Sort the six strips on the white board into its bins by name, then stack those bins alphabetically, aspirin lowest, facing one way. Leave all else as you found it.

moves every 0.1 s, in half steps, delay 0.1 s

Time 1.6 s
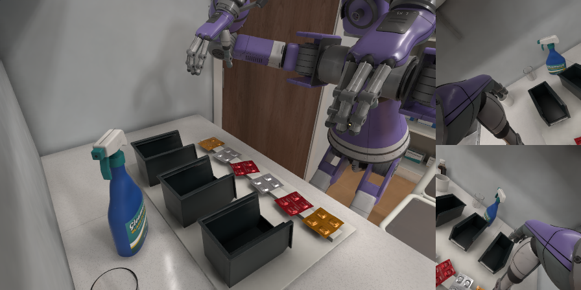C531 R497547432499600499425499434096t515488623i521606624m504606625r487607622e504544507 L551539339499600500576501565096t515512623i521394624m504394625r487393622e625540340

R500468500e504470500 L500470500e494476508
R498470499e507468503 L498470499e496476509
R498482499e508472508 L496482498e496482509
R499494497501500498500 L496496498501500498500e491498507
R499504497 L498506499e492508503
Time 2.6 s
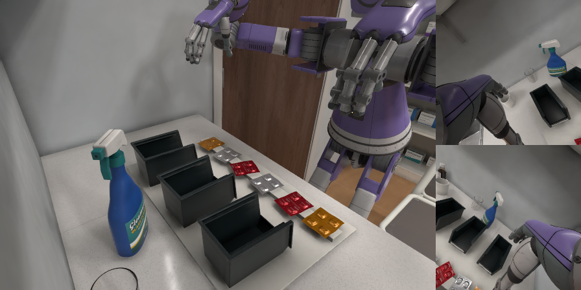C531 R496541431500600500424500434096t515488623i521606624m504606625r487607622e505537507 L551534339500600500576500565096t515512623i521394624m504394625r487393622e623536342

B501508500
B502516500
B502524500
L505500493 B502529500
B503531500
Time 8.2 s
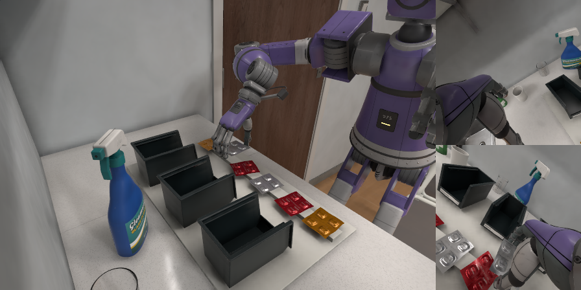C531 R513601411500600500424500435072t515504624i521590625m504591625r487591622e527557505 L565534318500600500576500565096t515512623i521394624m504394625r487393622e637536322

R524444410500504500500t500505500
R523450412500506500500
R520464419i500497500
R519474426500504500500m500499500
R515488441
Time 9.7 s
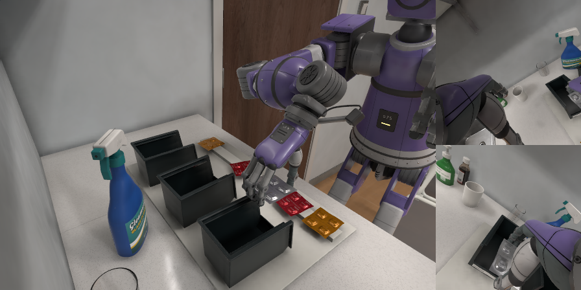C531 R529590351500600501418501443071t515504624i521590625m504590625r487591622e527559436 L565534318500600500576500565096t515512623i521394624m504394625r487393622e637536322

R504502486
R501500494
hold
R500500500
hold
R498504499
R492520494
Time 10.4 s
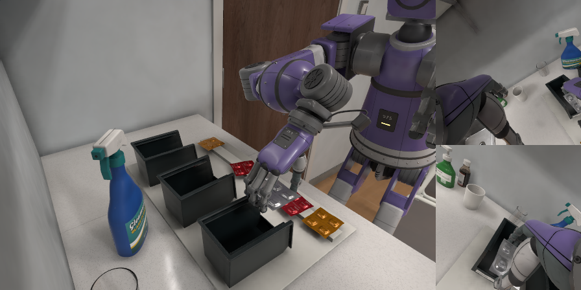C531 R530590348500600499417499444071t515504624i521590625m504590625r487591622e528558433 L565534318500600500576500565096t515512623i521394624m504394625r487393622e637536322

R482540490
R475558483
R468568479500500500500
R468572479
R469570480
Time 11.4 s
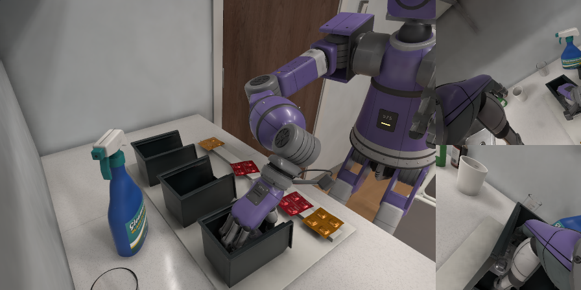C531 R518616340500600500417500444072t516503624i521590625m504590625r487591622e533568430 L565534318500600500576500565096t515512623i521394624m504394625r487393622e637536322

Rt500498500i500502500m500503500r500503500
Rt500498500i500503500m500503500r500503500
Rt500495500i500505500m500505500r500505500
Rt500495500i500504500
hold
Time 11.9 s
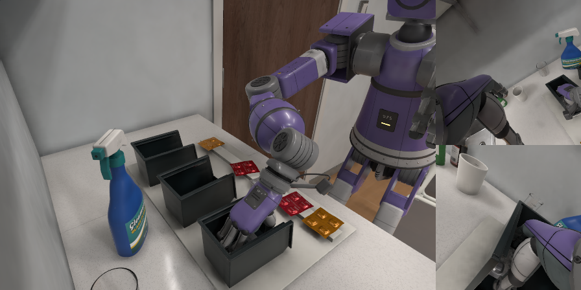C531 R517618340500600500417500444079t515500624i521594625m504594625r487595622e533568430 L565534318500600500576500565096t515512623i521394624m504394625r487393622e637536322

R502488501
R504464502e497492501
R512440507
R525422517
R537414525
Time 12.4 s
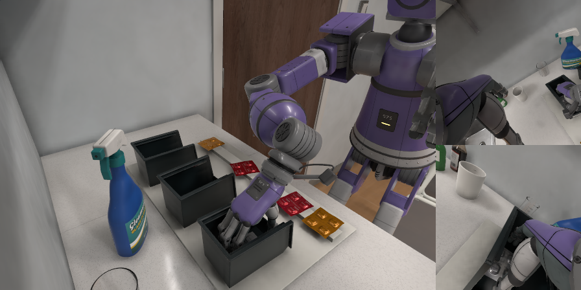C531 R518611340500600500417500444085t515496624i521597625m504597625r487597622e532566430 L565533318500600500576500565096t515512623i521394624m504394625r487393622e637536322

R546414531
R549422537t500499500i500502500m500502500r500502500
R553436545503502499500
R553454554503506499500e485472520
R552470560501508498500e481462524
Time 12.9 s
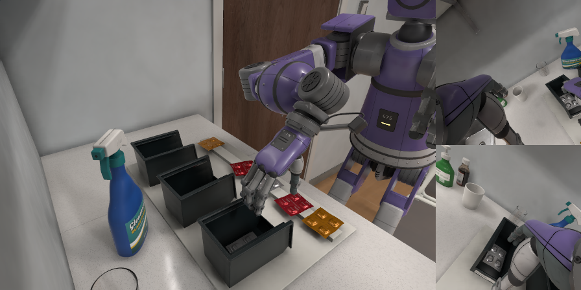C531 R530590349500600499417499444088t515496624i521598625m504598625r487599622e528558434 L565534318500600500576500565096t515512623i521394624m504394625r487393622e637536322

R545484557500506500500e483458525
R537494546503506499500e488462519
R530500537e492466514
R526514531503504499500e493476512
R523530527e495490511
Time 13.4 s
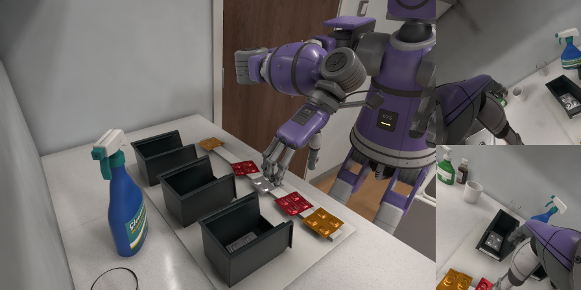C531 R541586363500600500414500449088t515495624i521599625m504599625r487599622e524549440 L565534318500600500576500565096t515512623i521394624m504394625r487393622e637536322

R520552524500504500500
R518568523
R518572523501502498500
R515562520501502498500
R513548515500502500500
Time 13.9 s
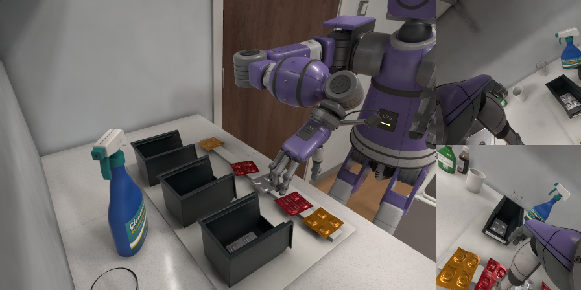C531 R547600370500600500413500451088t515495624i521599625m504599625r487599622e523553443 L565534318500600500576500565096t515512623i521394624m504394625r487393622e637536322

R509532510
R504520506
R501512503
hold
R500500500
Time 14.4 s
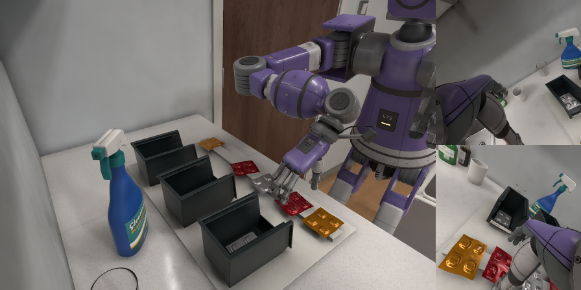C531 R549608372500600500412500452088t515495624i521599625m504599625r487599622e523558444 L565534318500600500576500565096t515512623i521394624m504394625r487393622e637536322

hold
hold
R500524500
R499546502t500503500i500497500m500497500r500497500
R499548502t500506500i500492500m500492500r500492500
R498536499i500495500m500495500r500495500
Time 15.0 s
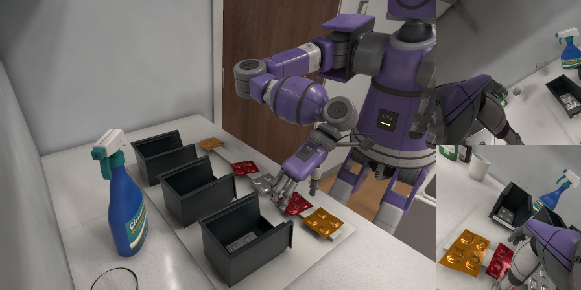C531 R549614373500600500412500452085t515497624i521597626m504597625r487598622e524560444 L565534318500600500576500565096t515512623i521394624m504394625r487393622e637536322

R500522500t500505500i500496500m500495500r500495500
Rt500502500i500499500m500499500r500496500
Rt500505500i500497500m500498500
Rt499501500i500501500m499500500r500497500
Rt499505500i500498500m500499500r500499500
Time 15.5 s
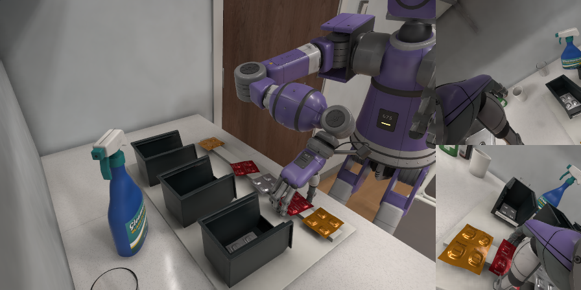C531 R549618373500600500412500452073t516503624i521591625m504591625r487591622e524563444 L565534318500600500576500565096t515512623i521394624m504394625r487393622e637536322

hold
R498496499t500505500m500498500
R495474502t500505500i500497500m500498500
R487450505
R467434510500496500500
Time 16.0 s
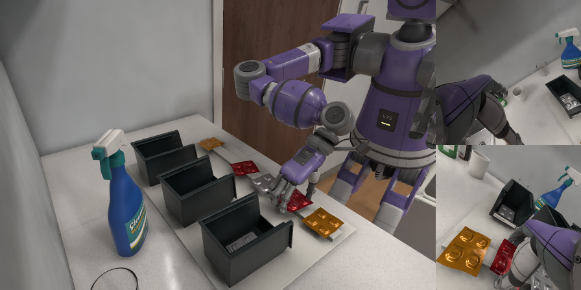C531 R548614373500600500412500452071t515504624i521590625m504590625r487591621e524562445 L565534318500600500576500565096t515512623i521394624m504394625r487393622e637536322

R448430514500494500500
R437428519500492500500
R433426519500492500500
R433428519500494500500
R437438519500494500500
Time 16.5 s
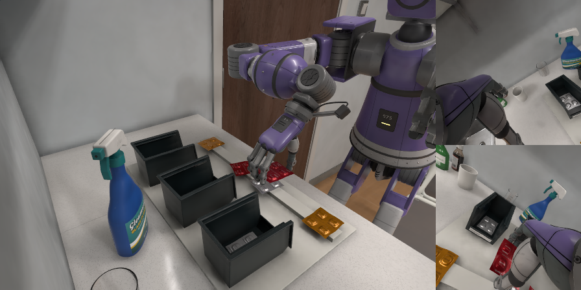C531 R532595377500600500415500447071t515504624i521590625m504590625r487591621e519550457 L565534318500600500576500565096t515512623i521394624m504394625r487393622e637536322

R447460516500494500500
R452480514500496500500
R452492514500496500500
R451500513500496500500
R440508518500494500500
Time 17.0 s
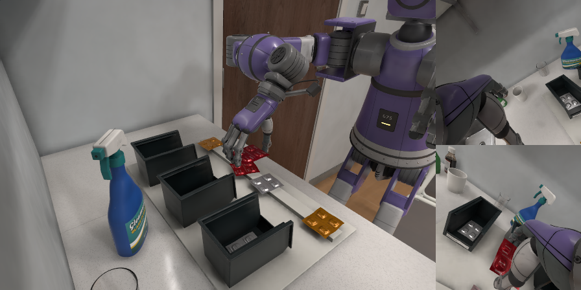C531 R517587382500600500418500442071t515504624i521590625m504590625r487591621e518545470 L565534318500600500576500565096t515512623i521394624m504394625r487393622e637536322

R435514520500492500500
R442514518500494500500
R457510514500496500500
R473506508
R485502504499498502500
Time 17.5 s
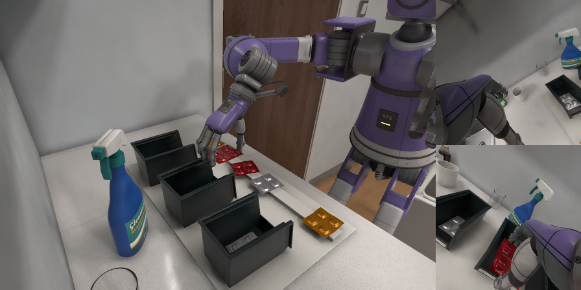C531 R504590385500600500421500438071t515504624i521590625m504590625r487591621e518546476 L565534318500600500576500565096t515512623i521394624m504394625r487393622e637536322

hold
hold
hold
R492520492
R482542486
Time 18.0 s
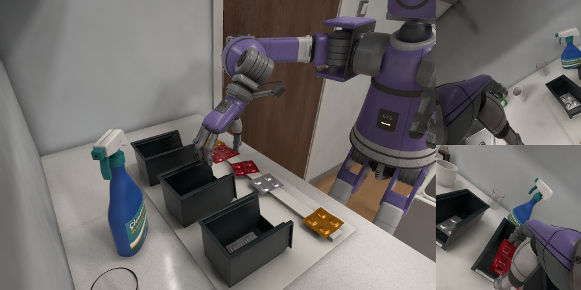C531 R503590386500600500422499438071t515504624i521590625m504590625r487591621e518546477 L565534318500600500576500565096t515512623i521394624m504394625r487393622e637536322

R474562480
R469568476
R471572476500500500500
R472570479
R473558482
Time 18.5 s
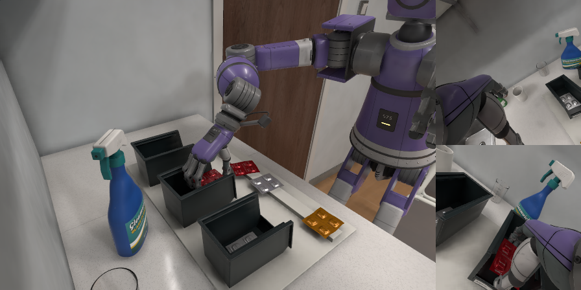C531 R494610379500600500422500438071t515504624i521590625m504590625r487591621e518555470 L565534318500600500576500565096t515512623i521394624m504394625r487393622e637536322

R480546485t500503500i500499500
R485532489t500501500r500499500
R491522492t500499500i500501500m500501500r500501500
R495510496t500499500i500501500m500502500r500502500
Rt500498500i500502500m500503500r500503500
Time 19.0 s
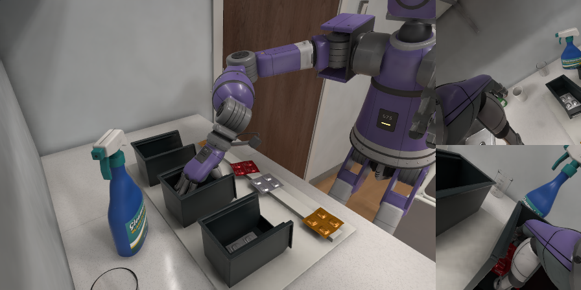C531 R491618376500600500422500438073t515503624i521591625m504590625r487591621e519558467 L565534318500600500576500565096t515512623i521394624m504394625r487393622e637536322

Rt500498500i500503500m500503500r500503500
Rt500494500i500506500m500506500r500505500
Rm500504500
Ri500503500
hold
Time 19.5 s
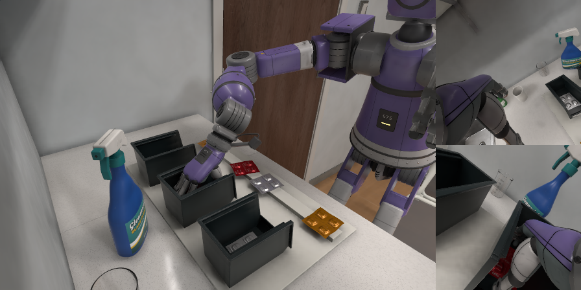C531 R491618376500600500422500438085t515497624i521597625m504597625r487597622e519559467 L565534318500600500576500565096t515512623i521394624m504394625r487393622e637536322

R502482501
R505456504i500499500
R517430512
R531416524
R540410533
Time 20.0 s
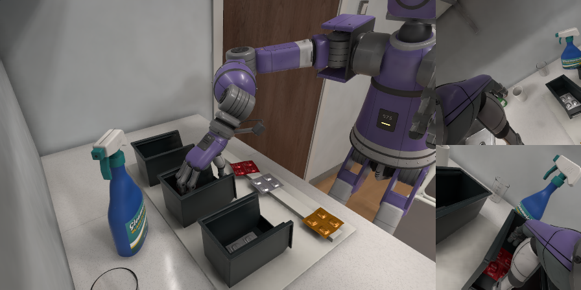C531 R493607378500600500421500438085t515496624i521597625m504597625r487597622e518555469 L565534318500600500576500565096t515512623i521394624m504394625r487393622e637536322

R547412538t500501500
R550426546501506498500t500499500i500502500m500502500r500502500
R553444558501516498500
R548464560501522498500e504476537
R540478552501524498500
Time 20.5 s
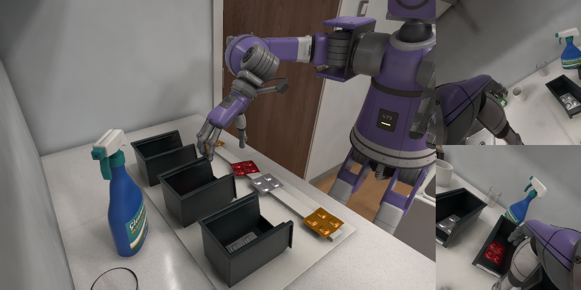C531 R506587391500600499417499444088t515496624i521598625m504598625r487599622e518547480 L565534318500600500576500565096t515512623i521394624m504394625r487393622e637536322

R532490542503520499500
R524496535502516501500
R520502528500512500500
R522508529501512498500
R520526528501512498500
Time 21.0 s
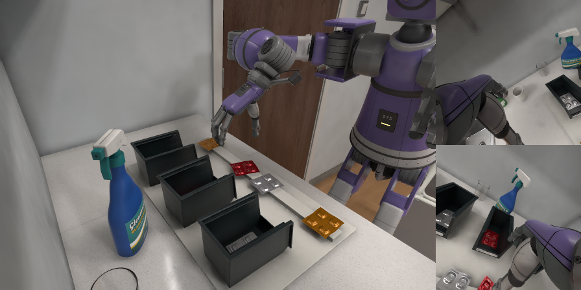C531 R514586401499600499409499458088t515495624i521599625m504598625r487599622e519544486 L565534318500600500576500565096t515512623i521394624m504394625r487393622e637536322

R519550526501512498500
R517568525500512500500
R519576526500512500500
R516568522500508500500
R513550516500506500500
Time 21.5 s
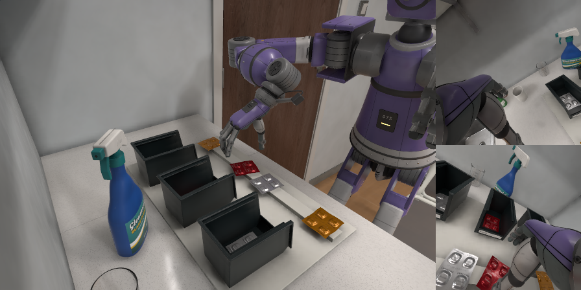C531 R519601409500600500405500469088t515495624i521599625m504598625r487599622e520550489 L565534318500600500576500565096t515512623i521394624m504394625r487393622e637536322

R509534510500506500500
R504520506
R503510503
hold
hold
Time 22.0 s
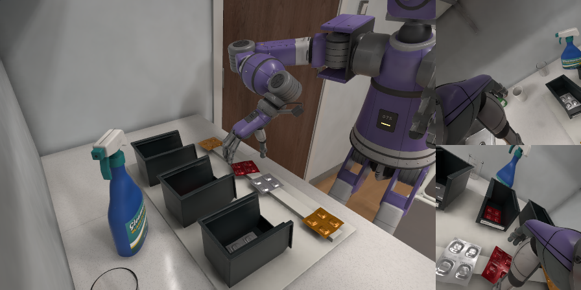C531 R521608411500600499404500472088t515495624i521599625m504598625r487599622e521554490 L565534318500600500576500565096t515512623i521394624m504394625r487393622e637536322

R500504500
R498524499
R500544500502498501500t500505500i500497500m500498500r500497500
R500546500t500507500i500494500m500492500r500495500
R500538500t500507500m500495500r500495500
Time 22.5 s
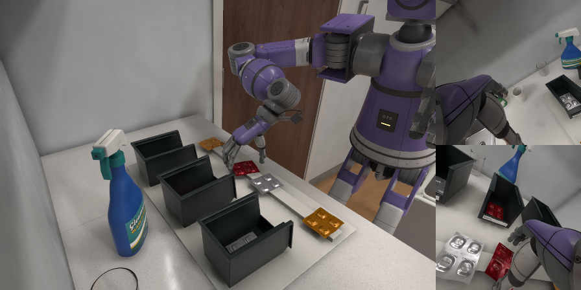C531 R521614411500600500404500471084t515498624i521597625m504597625r487598622e521556490 L565534318500600500576500565096t515512623i521394624m504394625r487393622e637536322

R500520500t500506500i500495500m500495500r500495500
R499506502t500503500i500499500m501500500r500494500
Rt500506501i500497501m500498500r500493500
hold
Rt500506501r500499500
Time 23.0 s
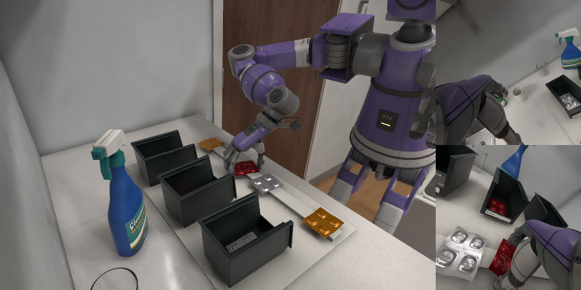C531 R521618411499600500404499471073t516504624i521592626m504592625r487590621e522558490 L565534318500600500576500565096t515512623i521394624m504394625r487393622e637536322

Ri500497500
R500496500
R499474497t499505500e496480498
R496446494e494468498
R489422484500494500500e494464498
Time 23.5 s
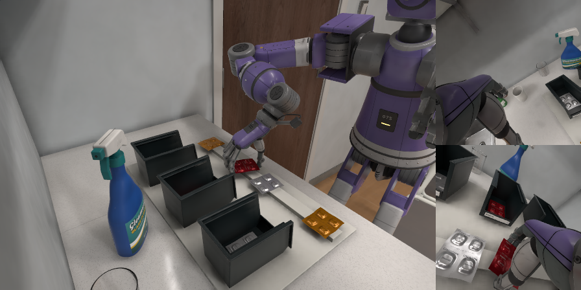C531 R520614411499600500404499471072t515504625i521591626m504591625r487591621e521557490 L565533318500600500576500565096t515512623i521394624m504394625r487393622e637536322

R484410478501488498500
R481408474501488498500
R481416474500490500500
R483436475500490500500
R483454475500490500500
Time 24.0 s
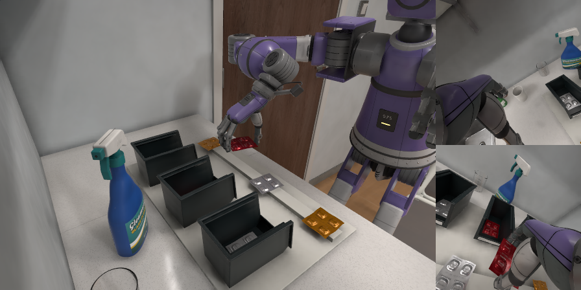C531 R516591405500600500407500462072t515504625i521591626m504591625r487591621e520547488 L565534318500600500576500565096t515512623i521394624m504394625r487393622e637536322

R481476472500488500500
R480492472499488502500
R480502472497488501500
R478506471498488499500
R470508463500484500500
